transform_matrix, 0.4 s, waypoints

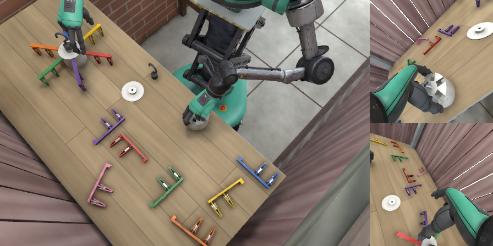R 490 -261 265, 1 1 -100, 91 42 2, 96, tips 15 -12 123, 24 105 124, 6 106 125, -10 40 66, -22 39 60. L 435 153 65, 0 1 -100, -96 28 0, 85, tips 15 3 125, 24 -97 125, 6 -98 125, -10 -40 59, -21 -40 53. Base. Camera 786 346 1023, -29 -20 -94, -57 82 0
right matrix: -0.421 0.907 0.014 0.490 0.907 0.421 0.007 -0.261 0.000 0.016 -1.000 0.265; gripper: 0.096; thumb: 0.015 -0.012 0.123; index: 0.024 0.105 0.124; middle: 0.006 0.106 0.125; ring: -0.010 0.040 0.066; little: -0.022 0.039 0.060
left matrix: -0.282 -0.960 0.000 0.435 -0.960 0.282 0.010 0.153 -0.010 0.003 -1.000 0.065; gripper: 0.085; thumb: 0.015 0.003 0.125; index: 0.024 -0.097 0.125; middle: 0.006 -0.098 0.125; ring: -0.010 -0.040 0.059; little: -0.021 -0.040 0.053
base: 0.000 0.000 0.000

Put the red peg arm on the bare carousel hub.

right matrix: -0.421 0.907 0.016 0.490 0.907 0.421 0.008 -0.261 0.001 0.018 -1.000 0.265; middle: 0.005 0.106 0.125; little: -0.021 0.039 0.060
left matrix: -0.282 -0.960 0.000 0.435 -0.959 0.282 0.010 0.152 -0.009 0.002 -1.000 0.108; gripper: 0.071; thumb: 0.016 -0.028 0.125; index: 0.023 -0.080 0.127; middle: 0.006 -0.081 0.124; ring: -0.010 -0.041 0.057; little: -0.021 -0.041 0.051
